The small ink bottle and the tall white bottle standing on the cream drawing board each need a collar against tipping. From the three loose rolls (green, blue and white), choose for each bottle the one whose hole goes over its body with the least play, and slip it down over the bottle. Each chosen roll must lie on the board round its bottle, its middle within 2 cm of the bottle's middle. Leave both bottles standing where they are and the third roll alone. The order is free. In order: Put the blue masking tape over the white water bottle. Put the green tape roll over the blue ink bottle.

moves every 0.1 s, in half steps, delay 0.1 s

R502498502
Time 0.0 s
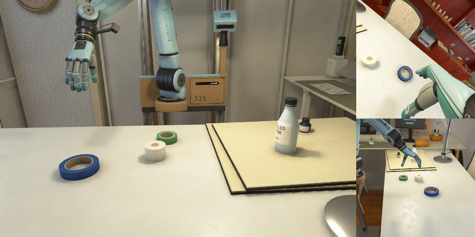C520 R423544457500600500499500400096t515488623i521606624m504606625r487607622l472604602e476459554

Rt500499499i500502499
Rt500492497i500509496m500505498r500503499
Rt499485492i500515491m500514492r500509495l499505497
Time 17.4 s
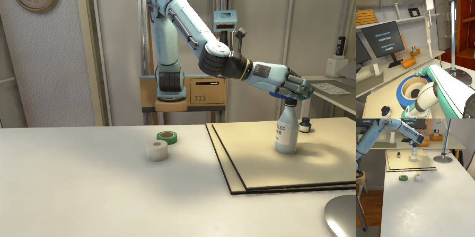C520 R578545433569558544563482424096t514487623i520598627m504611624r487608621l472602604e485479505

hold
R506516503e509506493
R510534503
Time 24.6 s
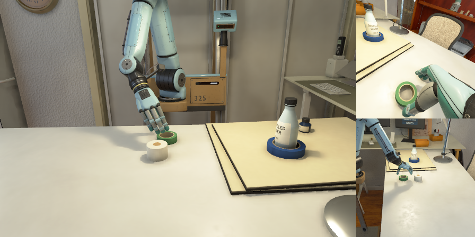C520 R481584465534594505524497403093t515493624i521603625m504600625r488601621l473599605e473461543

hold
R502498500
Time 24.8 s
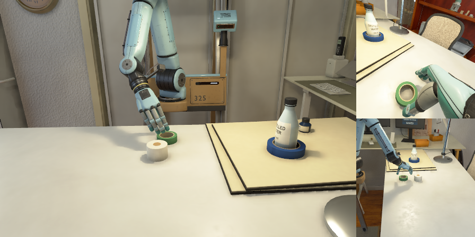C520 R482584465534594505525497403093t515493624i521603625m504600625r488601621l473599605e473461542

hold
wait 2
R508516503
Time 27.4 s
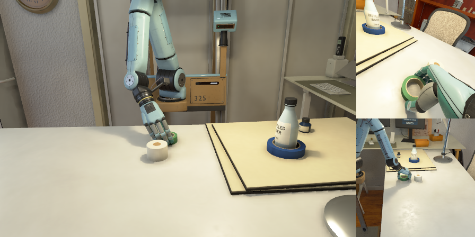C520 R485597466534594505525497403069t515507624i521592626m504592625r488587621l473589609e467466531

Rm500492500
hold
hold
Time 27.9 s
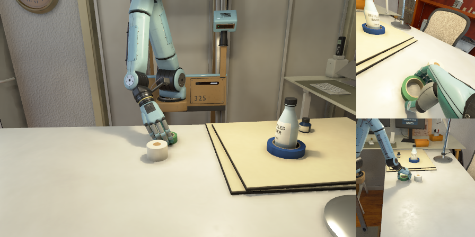C520 R485597466534594505525497403069t515507624i521591625m504591625r488586621l473588609e467466532

R520430503500498500500
R536412503500494500500
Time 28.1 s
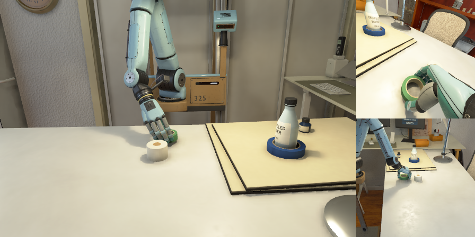C520 R486593466534594505525497403069t515507625i521591625m504591625r488586621l473588609e469465534

R568410503500488500500
R596420503500480500500
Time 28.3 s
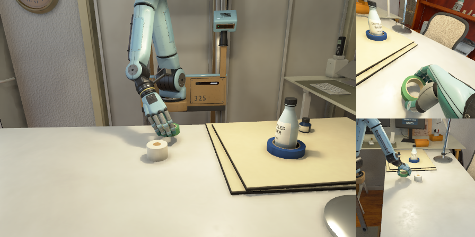C520 R488586466534594506526496404069t515507625i521591625m504591625r488586621l473588609e473462539

R623436504500474500500
R635450504500472500500
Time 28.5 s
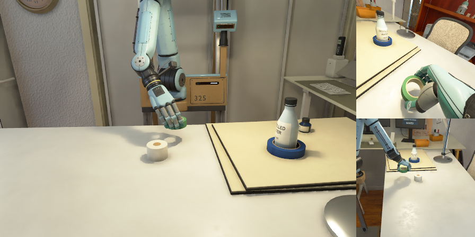C520 R496580466533594508531497405069t515507625i521591625m504591625r488586621l473588609e477460545

R639458504500470500500
R643464505500470500500
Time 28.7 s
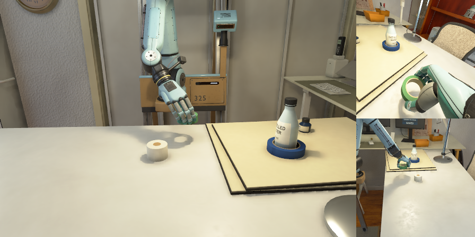C520 R507576467532594510539497408069t515507625i521591625m504591625r488586621l473588609e481459548

R643468505500470500500
R645472505498470500500
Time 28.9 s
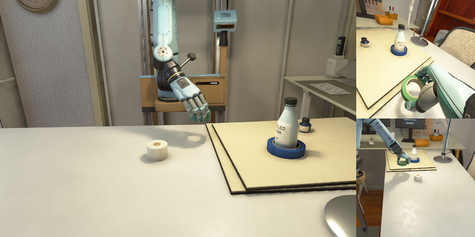C520 R518574467531594513546497411069t515507625i521591625m504591625r488586621l473588609e483459549

R645476505500470498500
R645476505500470498500t500514499i499493500m501493499
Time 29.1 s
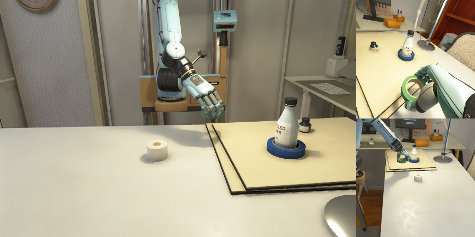C520 R529572467530594515553497415069t515507625i521591625m504591625r488586621l473588609e485459549

R645478505500472498500
R646480507498472500500
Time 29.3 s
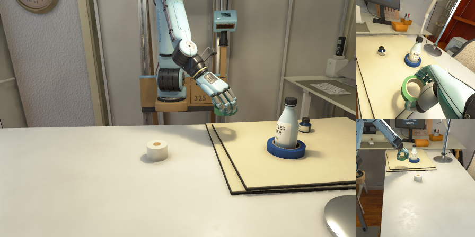C520 R541570468529594518560497420069t515507624i521591625m504590625r488586621l473588609e486460546

R646482507498472500500
R647482505500470500500
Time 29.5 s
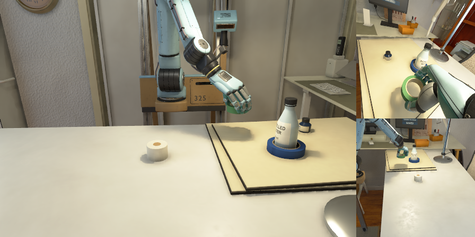C520 R552569468527594520566497425069t515507624i521591625m504590625r488586621l473588609e488460543

R647482505500470498500
R647484505500470498500
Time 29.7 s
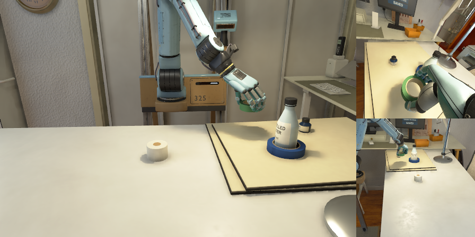C520 R564568468525594523572497431069t515507624i521591625m504590625r488586621l473588609e490461539

R647488505498472498500
R645494505498472498500
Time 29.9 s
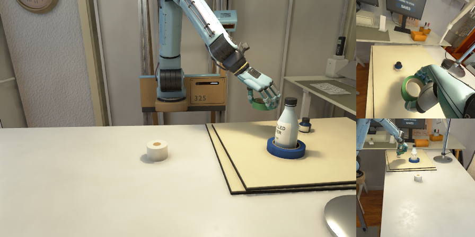C520 R575566469524594525578497437069t515507624i521591625m504590625r488586621l473588609e493463534

R643510505500472500500
R639528504500472500500
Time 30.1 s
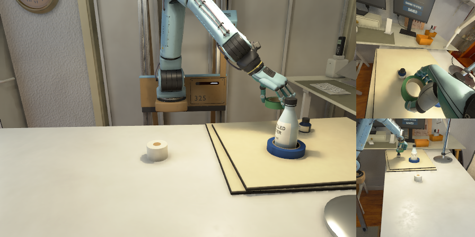C520 R587566469522594526582497443069t515507624i521591625m504590625r488586621l473588609e496466528

R630542505500472500500
R618548506498474498500
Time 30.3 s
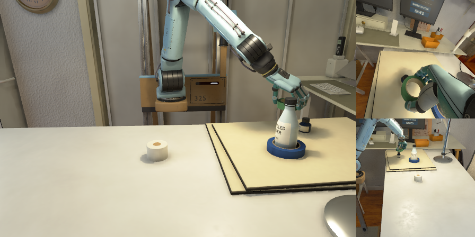C520 R597569469519594528587497450069t515507624i521591625m504590625r488586621l473588609e502469522

R592542504500480498500
R566532505500486498500
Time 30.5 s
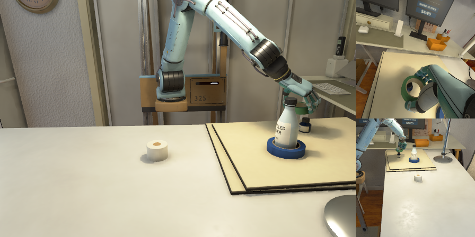C520 R607573470517594529590497457069t515507624i521591625m504590625r488586621l473588609e508474515

R540518503500492500500
hold
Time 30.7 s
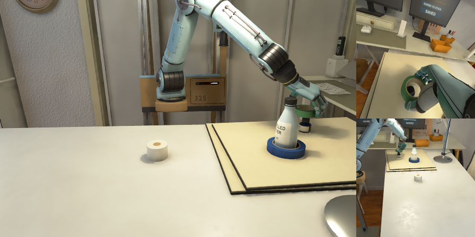C520 R612575470516594530592497460069t515507624i521591625m504590625r488586621l473588609e512477511

R508502503498498500500
hold
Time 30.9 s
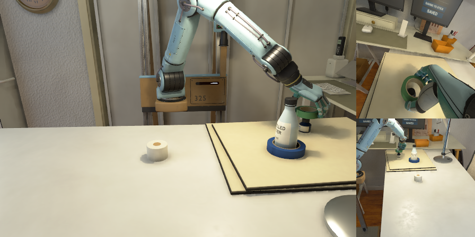C520 R613576470516594531592497461069t515507624i521591625m504590625r488586621l473588609e513479510

hold
hold
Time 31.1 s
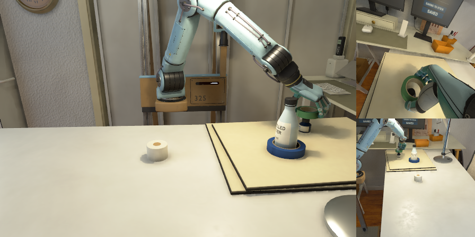C520 R614576470516594530592497461069t515507624i521591625m504590625r488586621l473588609e514479510

hold
hold
R498496502
R496496501
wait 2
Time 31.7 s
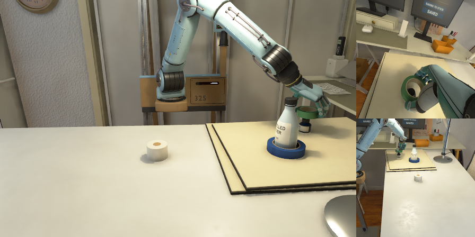C520 R613576470516594530592497461069t515507624i521591625m504590625r488586621l473588609e513479510

hold
R497512504
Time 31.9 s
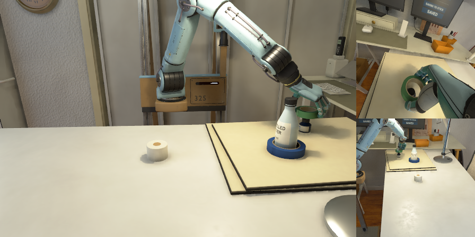C520 R613576470516594530592497461069t515507624i521591625m504590625r488586621l473588609e513479510

R497526506
R497540506
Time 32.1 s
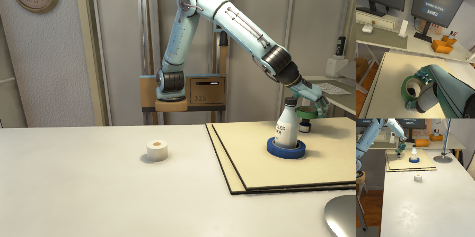C520 R613577470516594530592497461069t515507624i521591625m504590625r488586621l473588609e513479510

R497546504
R497548504
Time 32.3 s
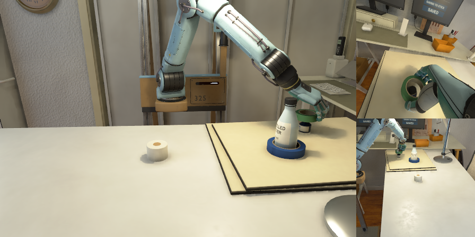C520 R613580470516594530592497461069t515507624i521591625m504590625r488586621l473588609e513480508

R498548502t499514500
R498542502
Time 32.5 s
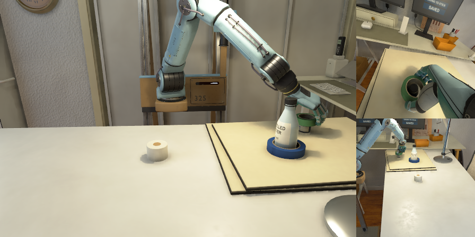C520 R613584470516594530592497461069t515507624i521591625m504590625r488586621l473588609e513482505

R500536502
R499528504
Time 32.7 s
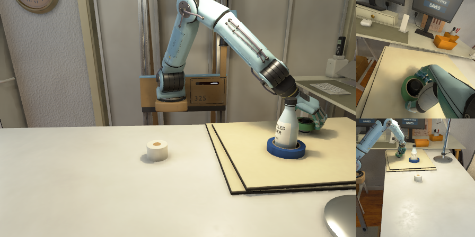C520 R613588470516594530592497461069t514506625i521591625m504590625r488586621l473588609e513484503

R500524502
R500516502
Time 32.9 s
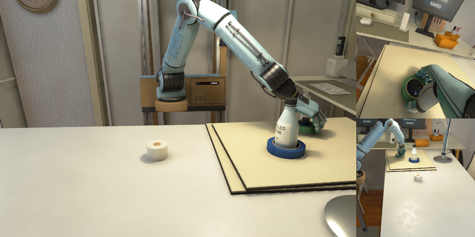C520 R613590470516594530592497461069t514506625i521591625m504590625r488586621l473588609e513485501

hold
hold
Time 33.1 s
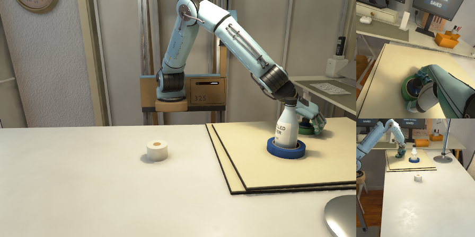C520 R613592470516594530592497461069t514506625i521591625m504590625r488586621l473588609e513486500

hold
Rt500507500i500497500m500497500
Rt499500500i500499500m500499500
Rt500499500i500501500m500501500r500501500l500501500
hold
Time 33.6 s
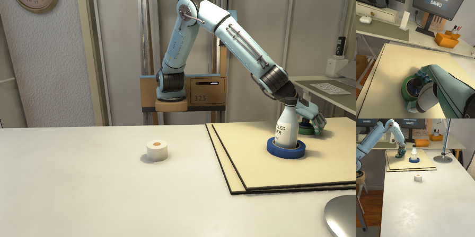C520 R613592470516594530592497461071t514505625i521591625m504591625r488586621l473588609e513486500

Rt500499500i500501500m500501500r500502500l500502500
Ri500501500m500501500r500502500
Rt500495500i500505500m500505500r500506500l500504498
Rt500494500r500509500l500507497
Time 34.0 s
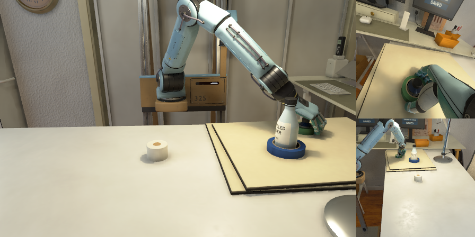C520 R613592471516594530592497461073t514504624i521593625m504592625r488588621l473590609e513487500

Rt501495500i500502500m500503500r500507500
Rl499506498
